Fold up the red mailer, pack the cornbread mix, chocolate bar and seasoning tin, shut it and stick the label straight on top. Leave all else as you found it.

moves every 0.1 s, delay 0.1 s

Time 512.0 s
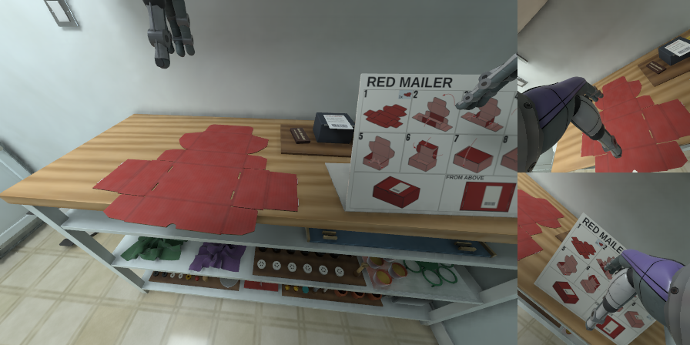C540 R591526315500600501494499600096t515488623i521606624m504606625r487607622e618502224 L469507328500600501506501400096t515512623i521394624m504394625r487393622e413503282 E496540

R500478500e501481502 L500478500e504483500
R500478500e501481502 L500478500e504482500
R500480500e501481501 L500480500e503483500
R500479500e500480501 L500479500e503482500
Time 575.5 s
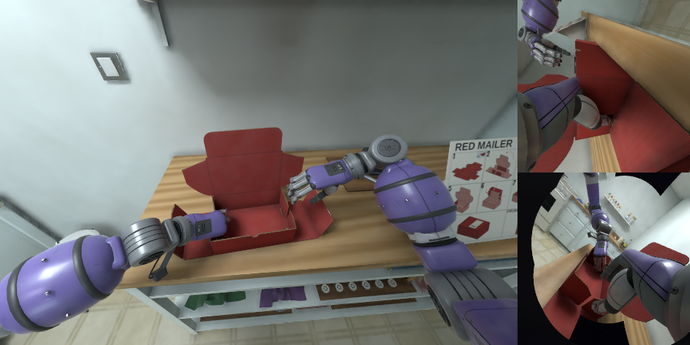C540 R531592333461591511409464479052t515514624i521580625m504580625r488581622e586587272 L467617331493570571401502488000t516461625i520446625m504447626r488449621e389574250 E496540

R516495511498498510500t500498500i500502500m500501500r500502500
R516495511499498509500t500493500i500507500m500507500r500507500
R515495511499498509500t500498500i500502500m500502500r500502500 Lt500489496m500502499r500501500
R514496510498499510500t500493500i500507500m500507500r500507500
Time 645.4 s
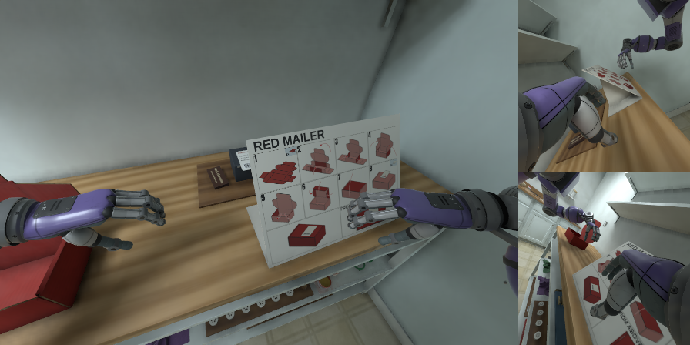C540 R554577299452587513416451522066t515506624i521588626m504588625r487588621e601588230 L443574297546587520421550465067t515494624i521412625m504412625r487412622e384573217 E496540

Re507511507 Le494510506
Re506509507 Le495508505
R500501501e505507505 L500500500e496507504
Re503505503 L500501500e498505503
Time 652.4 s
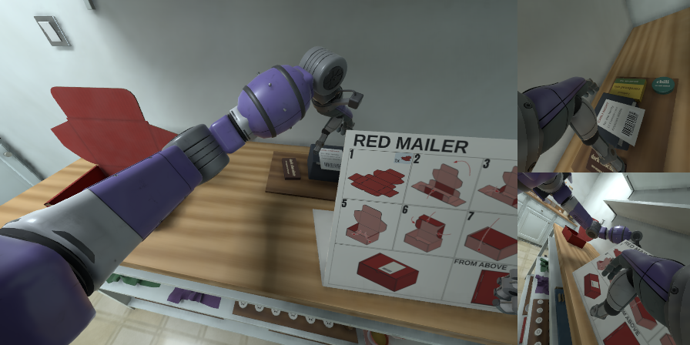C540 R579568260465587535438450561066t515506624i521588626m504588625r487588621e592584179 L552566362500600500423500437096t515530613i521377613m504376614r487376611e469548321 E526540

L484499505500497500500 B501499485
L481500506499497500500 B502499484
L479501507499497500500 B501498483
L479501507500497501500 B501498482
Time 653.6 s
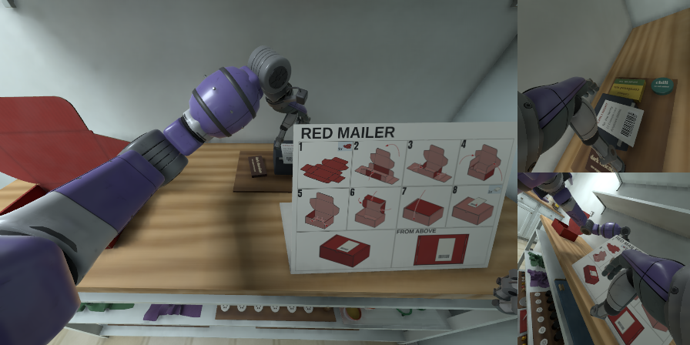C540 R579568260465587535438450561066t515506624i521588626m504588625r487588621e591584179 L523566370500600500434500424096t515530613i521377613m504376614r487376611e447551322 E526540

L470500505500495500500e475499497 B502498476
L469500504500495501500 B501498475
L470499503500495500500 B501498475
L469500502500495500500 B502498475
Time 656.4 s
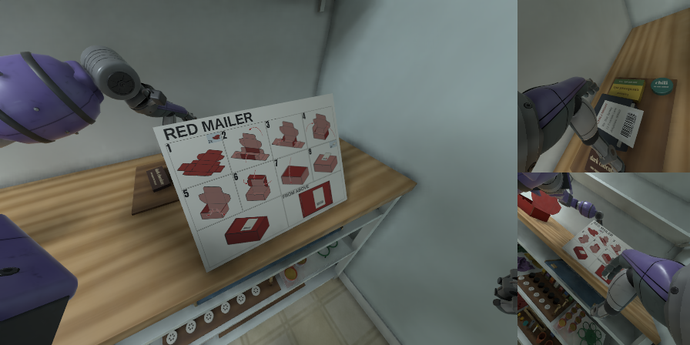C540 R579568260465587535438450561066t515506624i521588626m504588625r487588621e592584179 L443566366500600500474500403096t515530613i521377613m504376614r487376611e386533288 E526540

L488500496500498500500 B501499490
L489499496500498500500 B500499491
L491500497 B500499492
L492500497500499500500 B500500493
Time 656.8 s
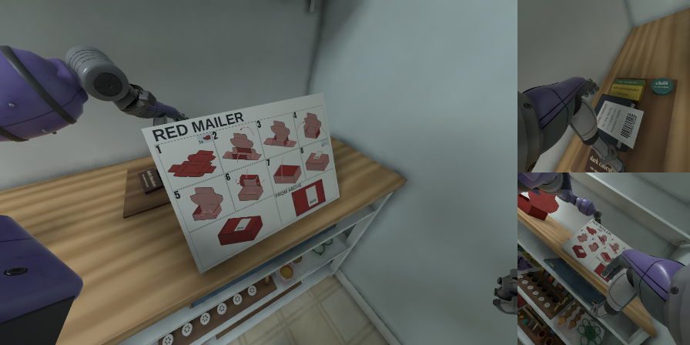C540 R579568260465587535438450561066t515506624i521588626m504588625r487588621e592584179 L438565364500600500477500403096t515530613i521377613m504376614r487376611e383527284 E526540

L493500498 B501500494
L495500499499499500500 B501500496
L497500499 B500500497
R500500500 L499500499500499500500
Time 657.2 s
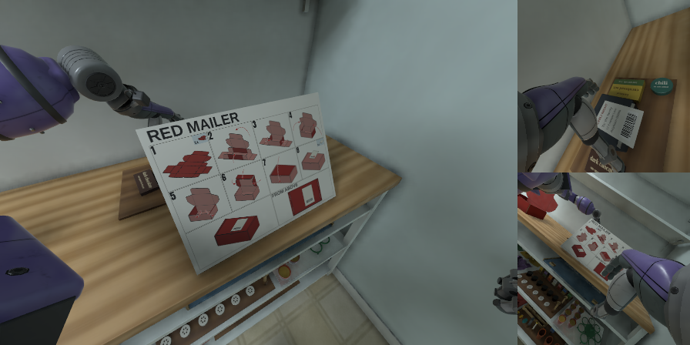C540 R579568260465587535438450561066t515506624i521588626m504588625r487588621e592584178 L435565363500600500478500402096t515530613i521377613m504376614r487376611e382524281 E526540

hold
hold
L500501501
hold
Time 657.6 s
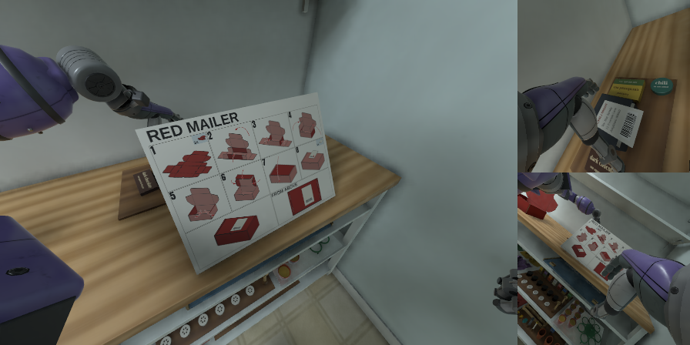C540 R579568260465587535438450561066t515506624i521588626m504588625r487588621e592584178 L435565363500600500479500402096t515530613i521377613m504376614r487376611e382524281 E526540

hold
hold
L506501510499493498500
L512502519497486496500
L515504524496484495500
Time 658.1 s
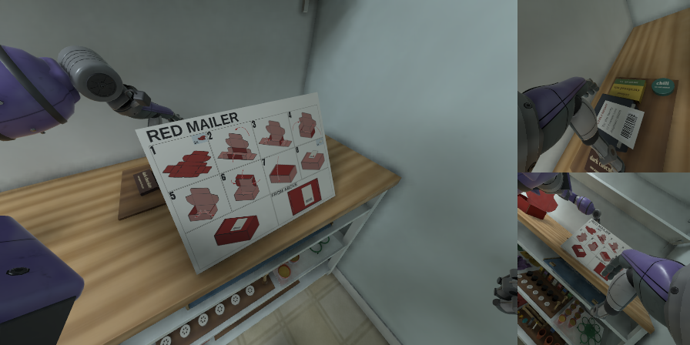C540 R579568260465587535438450561066t515506624i521588626m504588625r487588621e592584179 L436566365501600500483500402096t515530613i521377613m504376614r487376611e383526283 E526540

L515503524497484495500
L515502522497483495500
L516502523497483495500
L515503523497483495500
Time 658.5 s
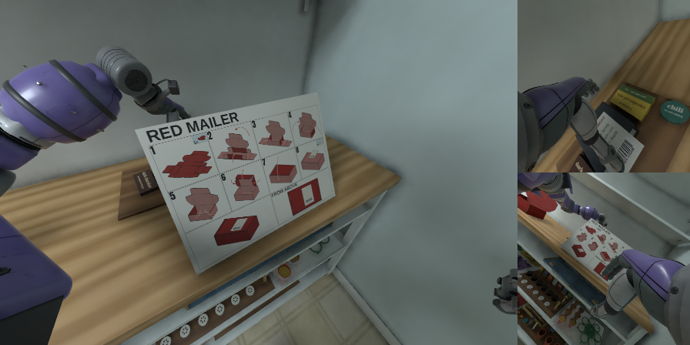C540 R579568260465587535438450561066t515506624i521588626m504588625r487588621e592584178 L442567374510599495507494400096t515530613i521377613m504376614r487376611e393542297 E526540

L515503523497484495500
L515503522497484496500
L515503522498483496500
L515503523498483495500
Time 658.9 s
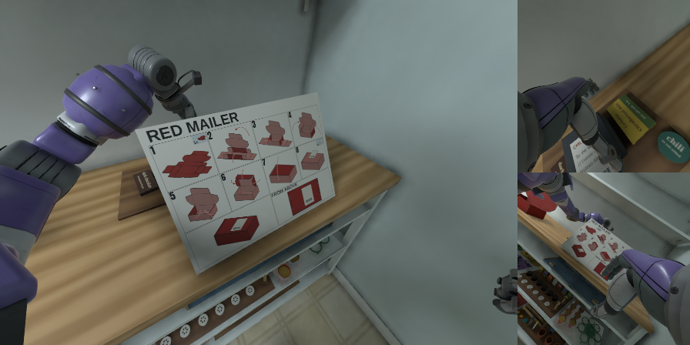C540 R579568260465587535438450561066t515506624i521588626m504588625r487588621e592584178 L449568384519598493530488405096t515530613i521377613m504376614r487376611e406549308 E526540

L514503521498485495500
L509502513498491497500
hold
L500499501501499500500
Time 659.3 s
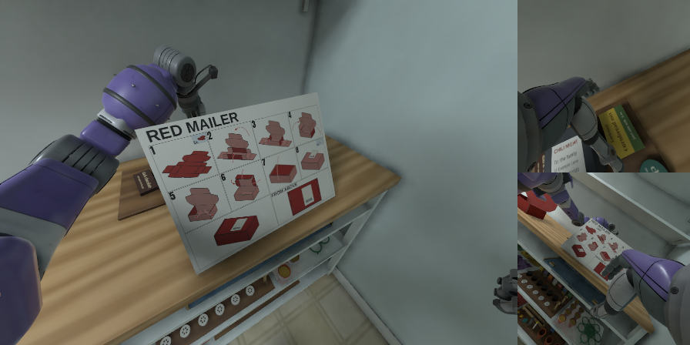C540 R579568260465587535438450561066t515506624i521588626m504588625r487588621e591584178 L455569392526596494547482414096t515530613i521377613m504376614r487376611e417550315 E526540

hold
hold
hold
L503513498501501506500
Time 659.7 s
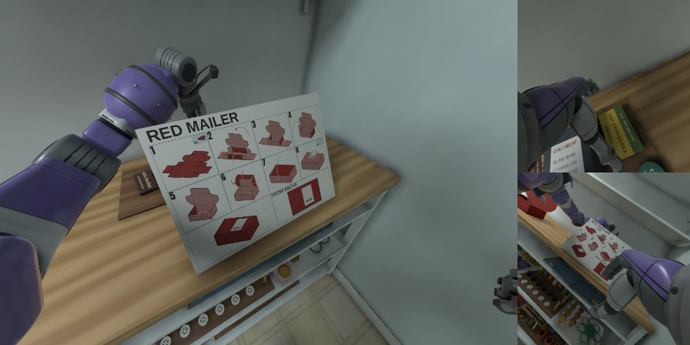C540 R579568260465587535438450561066t515506624i521588626m504588625r487588621e592584178 L455569392526596495548482414096t515530613i521377613m504376614r487376611e418550315 E526540

L506526496503501512500
L508533495504501515500
L507533495504500514500
L505532496504500512500e501510497
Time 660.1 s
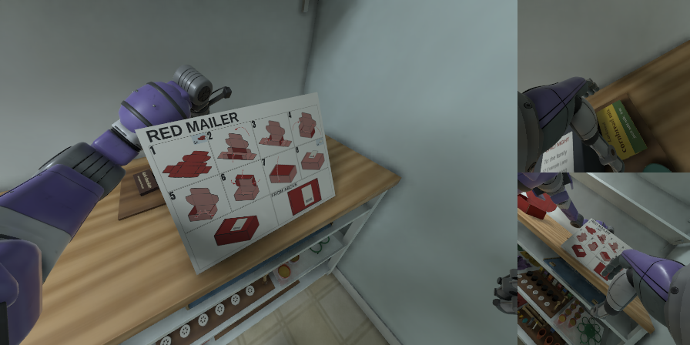C540 R579568260465587535438450561066t515506624i521588626m504588625r487588621e592584178 L456580391510599499549494413096t515530613i521377613m504376614r487376611e418553314 E526540

L503529497503500509500
L501523498502500506500
L501518498
L501514499
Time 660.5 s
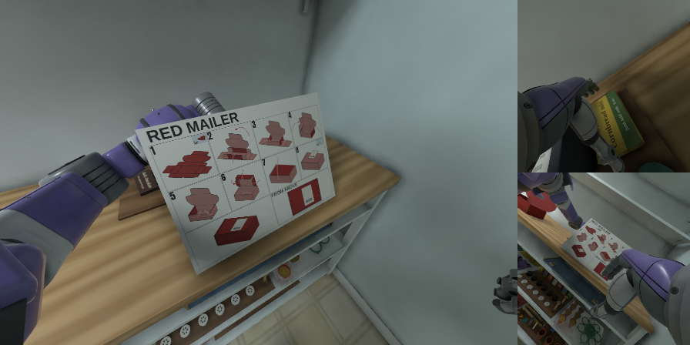C540 R579568260465587535438450561066t515506624i521588626m504588625r487588621e591584178 L457591390498600503549503413096t515530613i521377613m504376614r487376611e419558313 E526540

L500513500
L500508500
L500504500
hold
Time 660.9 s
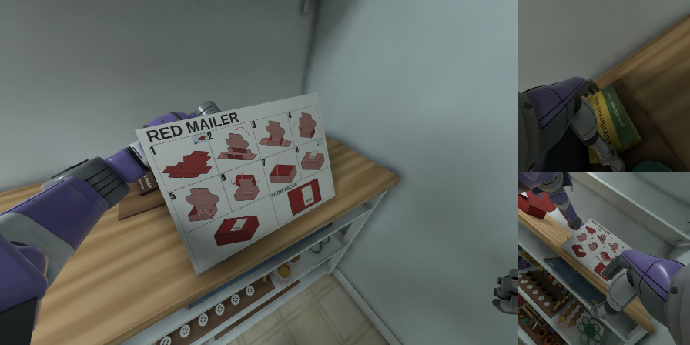C540 R579568260465587535438450561066t515506624i521588626m504588625r487588621e592584178 L457595390498600503549503413096t515530613i521377613m504376614r487376611e419560312 E526540

Lt500499500
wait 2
Lt500501500i500502502m500503502r500504503
Li500508506m500509506r500509506
Lt500501499i500512508m500512508r500513509
Li500513508m500512508r500513508
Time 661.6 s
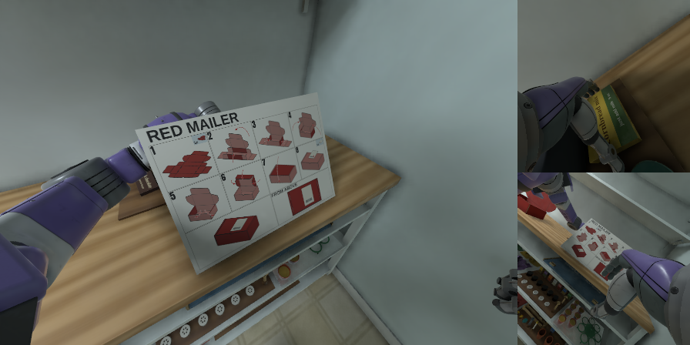C540 R579568260465587535438450561066t515506624i521588626m504588625r487588621e591584178 L457595390499600503549503413096t515531612i521379615m504379616r488379613e419560312 E526540

Lt500499501i500507505m500503502r500504502
Lt500494504i500499499m500497497
Lt500493504i500499498
Lt500495502i500503499
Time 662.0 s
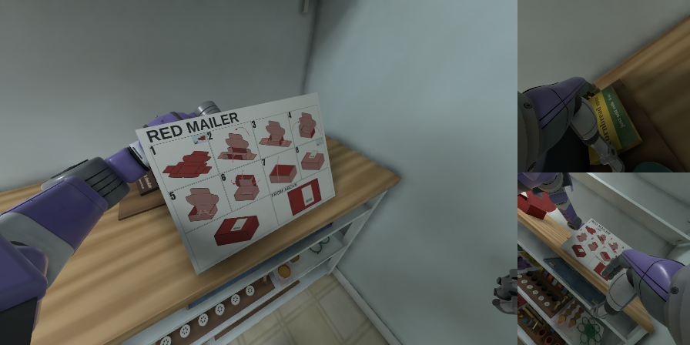C540 R579568260465587535438450561066t515506624i521588626m504588625r487588621e592584178 L457595390499600503549504413096t515531612i521385620m504387621r487389619e419560312 E526540

Lt500496502i500508502m500503502r500501501
Lt500496502r500504503
Li500506503
L500499500t500496502i500507503m500502501r500502501
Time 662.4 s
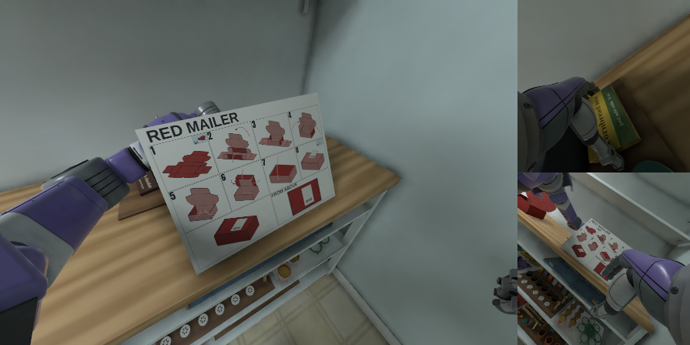C540 R579568260465587535438450561066t515506624i521588626m504588625r487588621e591584178 L457595390499600503549503413096t515525615i521388620m504387621r487388619e419560312 E526540

L500495500t499496502i500508503m500502501r500504501
L500490500t499496502i500509504r500505501
L500487500t498496502i500510504m500502501
L500488500
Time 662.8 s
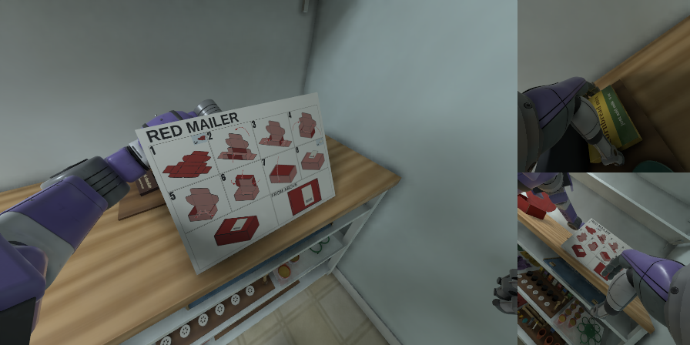C540 R579568260465587535438450561066t515506624i521588626m504588625r487588621e592584178 L457594390498600503549503413096t516522617i521388620m504389622r487390620e419559312 E526540

L500491501t497495502i500512504m500503501
hold
L500498500t497493502i499513504
hold
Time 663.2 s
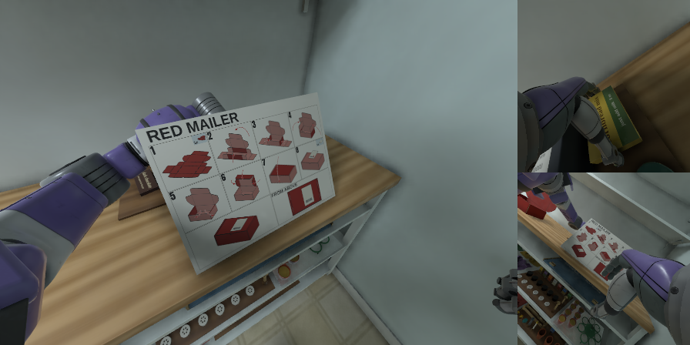C540 R579568260465587535438450561066t515506624i521588626m504588625r487588621e592584178 L457590390499600503549503413096t515522617i521389621m504390623r487390620e419558313 E526540

Lt498492502i499514504m501504500r501504501
hold
L500498500i499515504r501505502
L499486501499500497500
L497473503497500493500
L494463505496499489500t498492503i499514504m500504501r500507502
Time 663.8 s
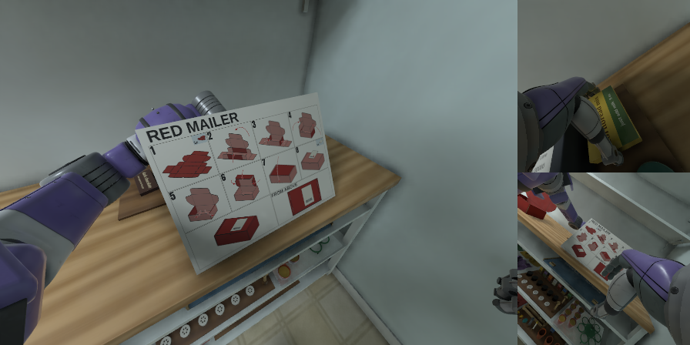C540 R579568260465587535438450561066t515506624i521588626m504588625r487588621e591584178 L457588390500600502549502413096t515521618i521389621m504390622r488390620e419557313 E526540

L492461505496499486500e496482504
L490464501496500486500
L488469497497502487500
L488479491499507494500
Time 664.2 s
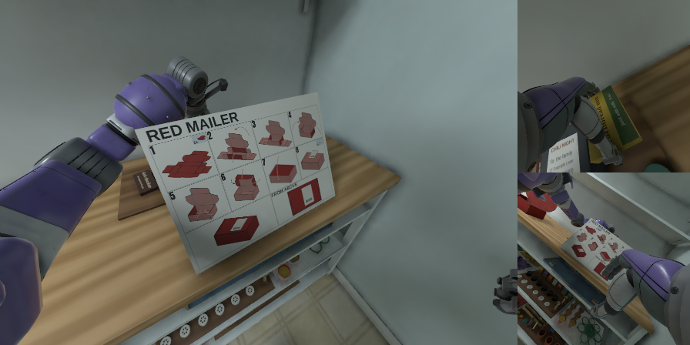C540 R579568260465587535438450561066t515506624i521588626m504588625r487588621e592584178 L455572391518598497549488414096t516522618i521389621m504390622r487390620e417551314 E526540

L488488486502513501500
L488495482503516504500
L486497479503517505500
L485498477503517505500i500515504m501505501r501507502
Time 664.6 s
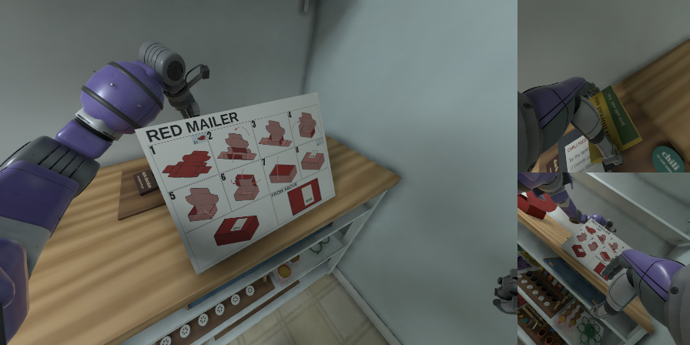C540 R579568260465587535438450561066t515506624i521588626m504588625r487588621e592584178 L450566386520598494534488407096t516522618i521389621m504390622r487390620e409549310 E526540

L486498477503517505500
L486498478503516505500
L486499478503516505500
L486499477503517505500
